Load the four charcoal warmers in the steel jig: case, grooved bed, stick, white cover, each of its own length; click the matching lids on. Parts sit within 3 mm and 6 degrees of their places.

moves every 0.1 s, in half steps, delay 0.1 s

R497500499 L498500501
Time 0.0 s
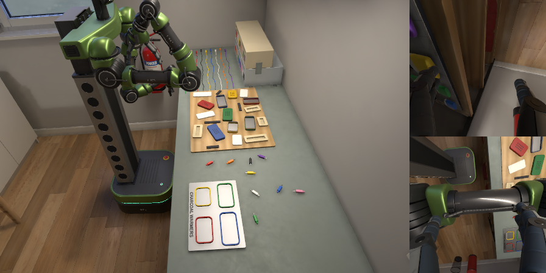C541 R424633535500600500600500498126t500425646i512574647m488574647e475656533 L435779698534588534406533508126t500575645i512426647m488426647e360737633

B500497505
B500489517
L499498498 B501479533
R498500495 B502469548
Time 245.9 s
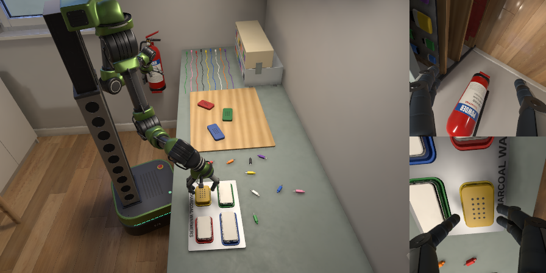C541 R486724423497600500400497494064t500460645i512540646m488540646e424694490 L394736682518588545411533470126t500575645i512426647m488426647e351694592

R502472663502474499500
R501480678502472499500
R501484685502472499500
R500486687502470499500
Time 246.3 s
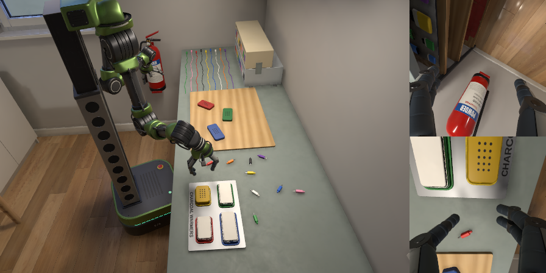C541 R487719447498600499402498481064t500459645i512540646m488540646e418697503 L394736682518588545411533470126t500575645i512426647m488426647e351694592

R502488687502470499500
R502492687502470499500
R502494687502472499500
R502496687502472499500
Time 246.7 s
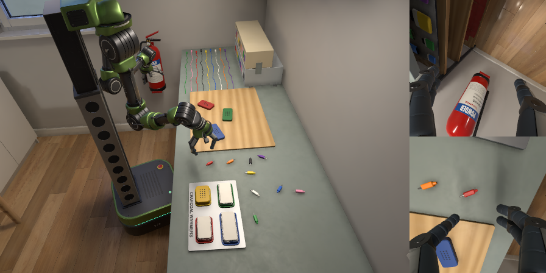C541 R487717477498600499406498466064t500459645i512540646m488540646e407698514 L394736682518588545411533470126t500575645i512426647m488426647e351694592

R502498687504470499500
R502500687504470499500
R502502687504470499500
R502506687504470499500
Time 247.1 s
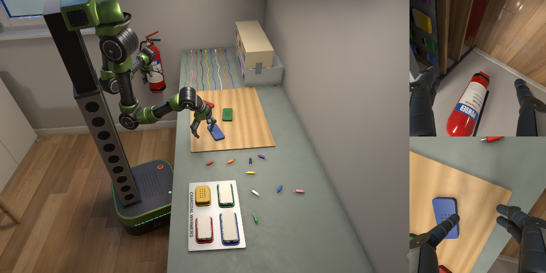C541 R488716510498600499414498449064t500459645i512540646m488540646e397697514 L394736682518588545411533470126t500575645i512426647m488426647e351694592

R502508688504472499500
R504510688504472499500
R502512688502472499500
R502516688502470499500
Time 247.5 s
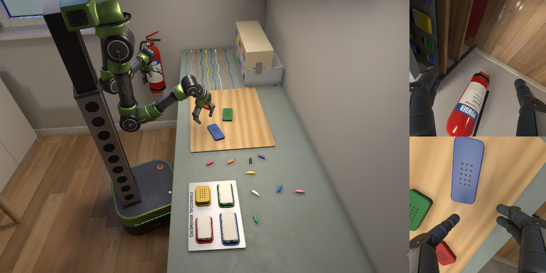C541 R488717536499600499422498438064t500459645i512540646m488540646e399697511 L394736682518588545411533470126t500575645i512426647m488426647e351694592

R504516686501470497500
R502514676504472499500
R502512659504476499500
R501508632504480499500
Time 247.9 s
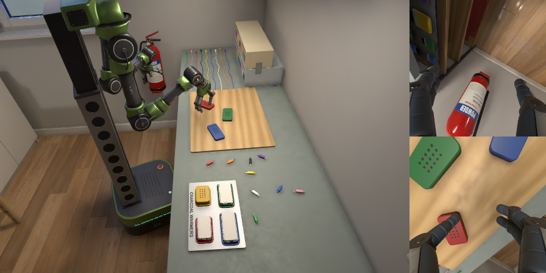C541 R489720569500600499434499425064t500459645i512540646m488540646e412698515 L394736682518588545411533470126t500575645i512426647m488426647e351694592

R502504599502484499500
R501500561
hold
R498498511
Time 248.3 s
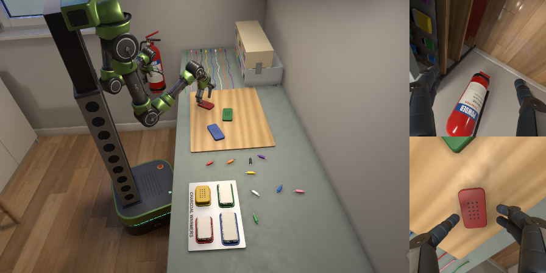C541 R489721583500600499441499420064t500459645i512540646m488540646e417697519 L394736682518588545411533470126t500575645i512426647m488426647e351694592

hold
R498498501502500499500
hold
R500510500
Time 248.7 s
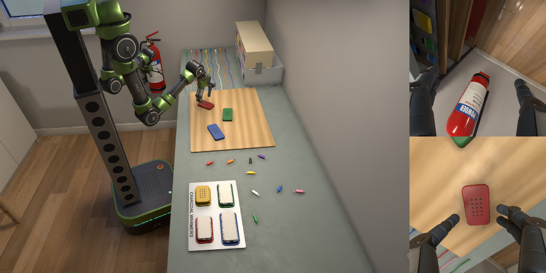C541 R489721585500600500441500419064t500459645i512540646m488540646e418697520 L394736682518588545411533470126t500575645i512426647m488426647e351694592

R502530499
R502544499
R500548500
R500542500
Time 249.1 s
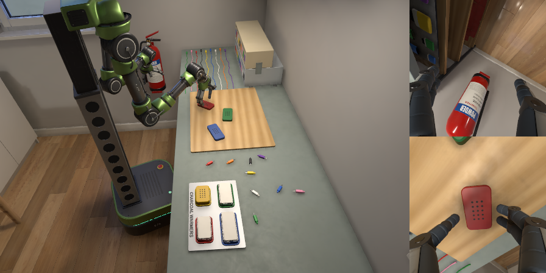C541 R490725585500600500441500419064t500459645i512540646m488540646e417697519 L394736682518588544411533470126t500575645i512426647m488426647e351694592

R497532499
R497520499
hold
hold
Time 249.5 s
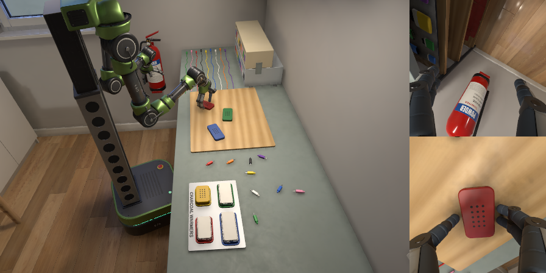C541 R490731585500600500441500419064t500459645i512540646m488540646e415698518 L394736682518588545411533470126t500575645i512426647m488426647e351694592

R499500498
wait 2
Rt500505500i500495500m500495500
hold
Rt500505500i500495500m500495500
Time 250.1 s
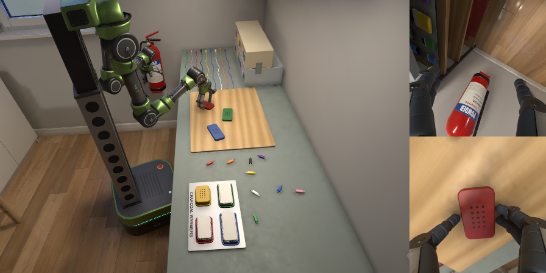C541 R490731585500600500441500419058t500462645i512537646m488537646e415698518 L394736682518588545411533470126t500575645i512426647m488426647e351694592

Rt500505500i500495500m500495500
Ri500495500m500495500
Rt500505500i500496500m500496500
Rt500518496i500486498m500486498
Rt500531489i500477494m500477494
R497498499t500534487i500473493m500473493
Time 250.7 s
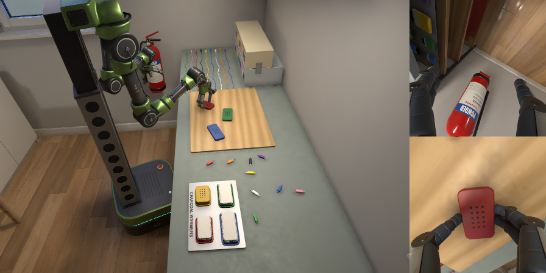C541 R490731585500600500441500419052t500466645i512535647m488535647e415698518 L394736682518588545411533470126t500575645i512426647m488426647e351694592

R497494499t500533487i500471492m500471492
R497488499t500532488
R497480499
R499470492
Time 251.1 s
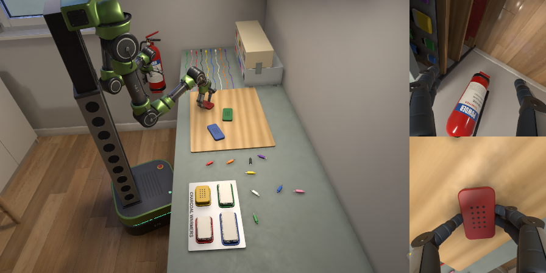C541 R490730585500600500441500419050t500468644i512535646m488535646e415698518 L394736682518588545411533470126t500575645i512426647m488426647e351694592

R499462479500502500500
R500456453500506500500
R499456420500510500500
R499462386500514500500
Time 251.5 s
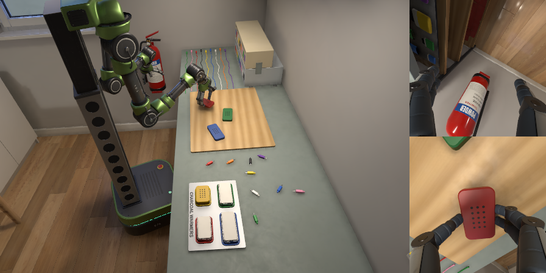C541 R490723579500600500439500421050t500468644i512535646m488535646e414698517 L394736682518588544411533470126t500575645i512426647m488426647e351694592

R499470356500518500500
R498478337500522500500
R497484329498524501500
R499488326498524501500
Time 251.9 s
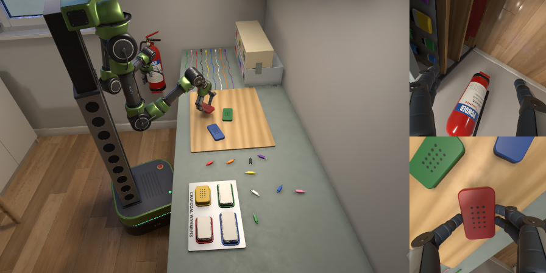C541 R490719559500600501432501427050t500468644i512535646m488535646e408698512 L394736682518588545411533470126t500575645i512426647m488426647e351694592

R499488326498522501500
R498490324497522499500
R498490324497522499500
R498492324497524499500
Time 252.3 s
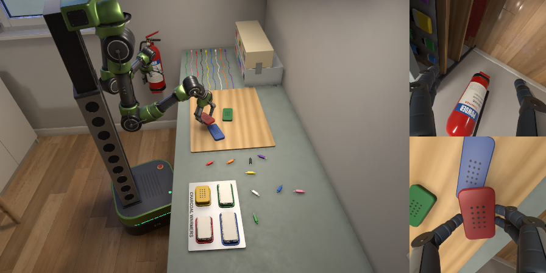C541 R490718531500600501423500436050t500468644i512535646m488535646e399697512 L394736682518588545411533470126t500575645i512426647m488426647e351694592

R500494323498524501500
R500496323498524501500
R500496323498522501500
R500498323498522501500
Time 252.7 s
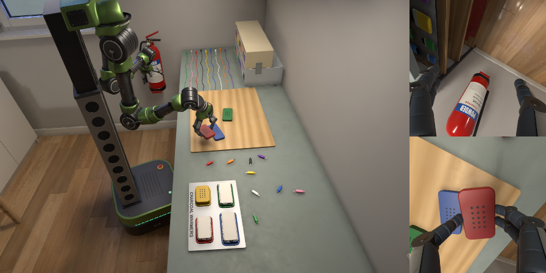C541 R490717503500600501415501447050t500468644i512535646m488535646e400697515 L394736682518588545411533470126t500575645i512426647m488426647e351694592

R499500322498522501500
R499500322498524501500
R499500322498524501500
R499502322498524501500
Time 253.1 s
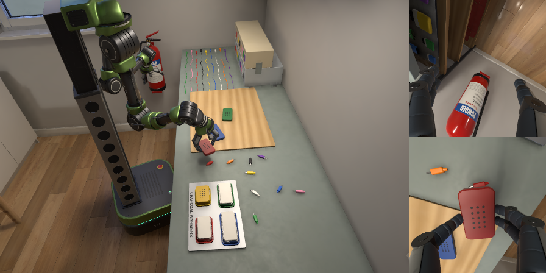C541 R491717475500600501409501458050t500468644i512535646m488535646e410698513 L394736682518588545411533470126t500575645i512426647m488426647e351694592

R499504322498522501500
R499506322498522501500
R500506323497524499500
R500506323497524499500
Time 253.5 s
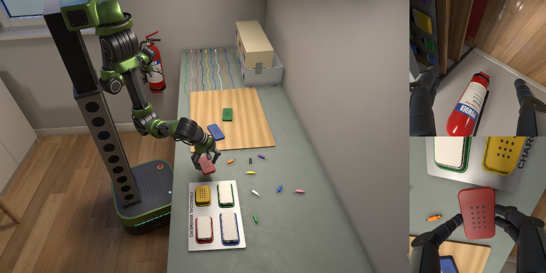C541 R491718447500600501405500469050t500468644i512535646m488535646e420697501 L394736682518588545411533470126t500575645i512426647m488426647e351694592

R500508323498524501500
R500510323498522501500
R500514323498522501500
R501516332498522501500
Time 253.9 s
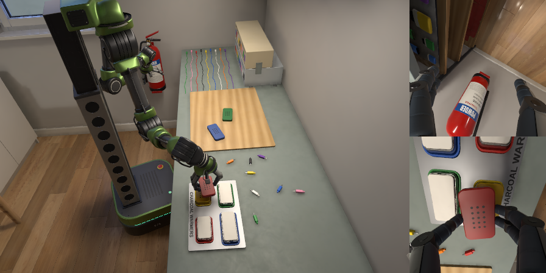C541 R491720415500600501401500483050t500468644i512535646m488535646e429690481 L394736682518588545411533470126t500575645i512426647m488426647e351694592

R499514345497522499500
R499510368497518499500
R500504394496514499500
R501500425496510501500
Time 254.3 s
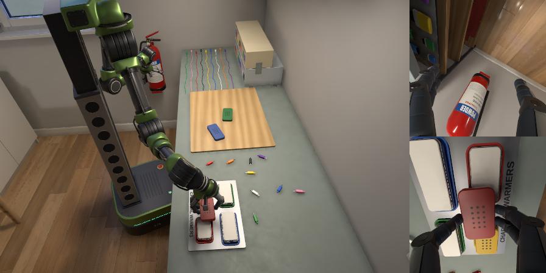C541 R491722394500600501400500493050t500468644i512535646m488535646e433683469 L394736682518588545411533470126t500575645i512426647m488426647e351694592

hold
hold
R499498496
R500498500499500498500
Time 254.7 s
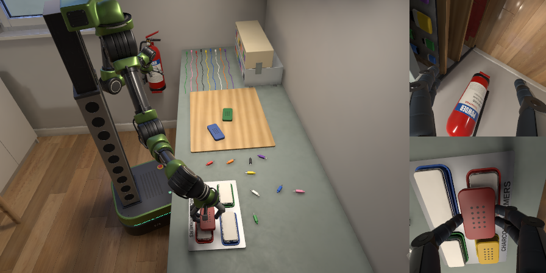C541 R491723387499600500400499496050t500468644i512535646m488535646e435679463 L394736682518588545411533470126t500575645i512426647m488426647e351694592

R498498501
hold
hold
hold
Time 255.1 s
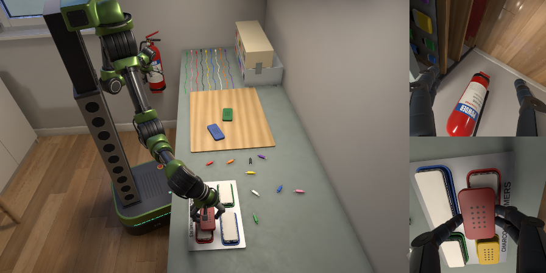C541 R491723387500600500400500496050t500468644i512535646m488535646e435679462 L394736682518588545411533470126t500575645i512426647m488426647e351694592

hold
R499496503
R499496504
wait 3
R489502487501500502500
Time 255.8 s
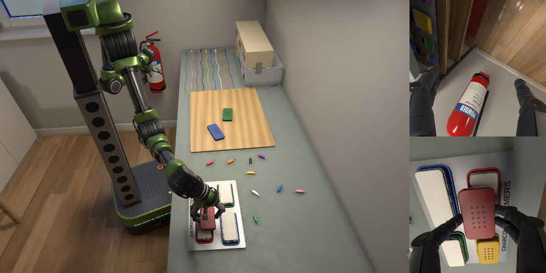C541 R491722387500600500400500496050t500468644i512535646m488535646e435679463 L394736682518588545411533470126t500575645i512426647m488426647e351694592

R480508473499500503500
R477514466
R478518470499500503500
R485518482
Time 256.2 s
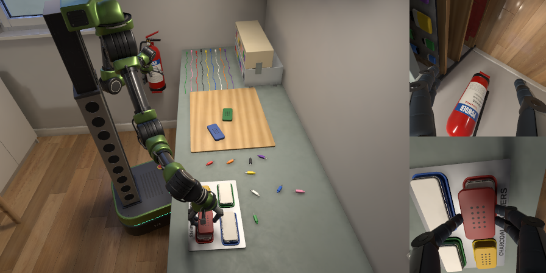C541 R489724383499600500400499496050t500468644i512535646m488535646e435678461 L394736682518588545411533470126t500575645i512426647m488426647e351694592

R492516490
R497514497
R498514501
R498510501
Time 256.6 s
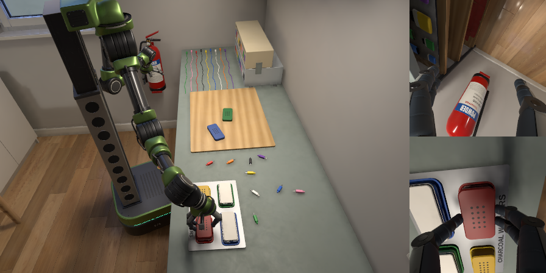C541 R488727382498600500400498496050t500468644i512535646m488535646e434677459 L394736682518588545411533470126t500575645i512426647m488426647e351694592

R498508501
Rt500531489i500470491m500470491
R499502503
hold
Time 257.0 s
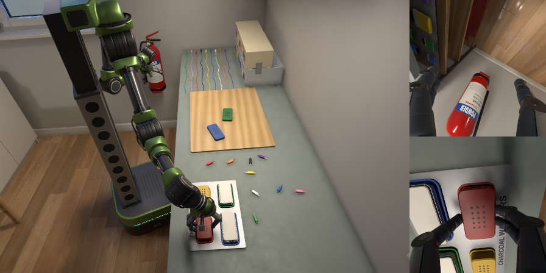C541 R488728381498600500400498496050t500468644i512535646m488535646e434677459 L394736682518588545411533470126t500575645i512426647m488426647e351694592

hold
R499508503
R499514503
R499522503
R499528503
R499534503
R499536503t500533488i500472493m500472493
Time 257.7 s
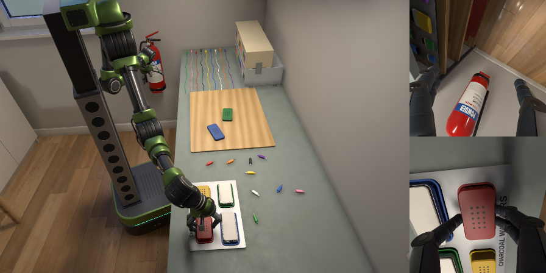C541 R488729381499600499400499496050t500467644i512535646m488534646e434676459 L394736682518588544411533470126t500575645i512426647m488426647e351694592

R499536503
hold
R499526503
R499520503
R499512503
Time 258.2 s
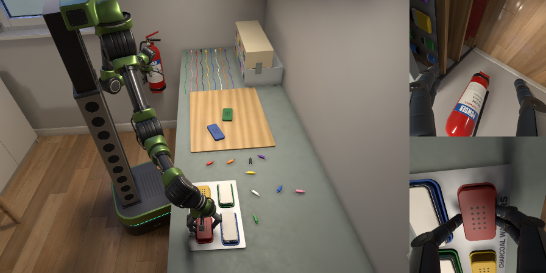C541 R488729381498600498400498496050t500468644i512535646m488535646e435676459 L393736682518588544411533470126t500575645i512426647m488426647e351694592

R499508504
R499506504
hold
R497508503
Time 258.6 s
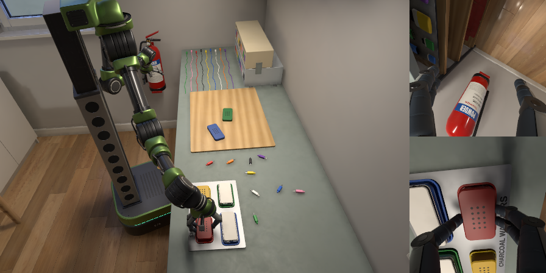C541 R488729381498600499400498496050t500468644i512535646m488535646e435677459 L394736682518588545411533470126t500575645i512426647m488426647e351694592

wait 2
R499506503t500517496i500485498m500485498
R499502503t500501500i500500501m500500501
Rt500499500i500501500m500501500
R499500503t500498500i500502500m500502500
Rt500497500i500503500m500503500
R497494503t500494501i500504500m500504500
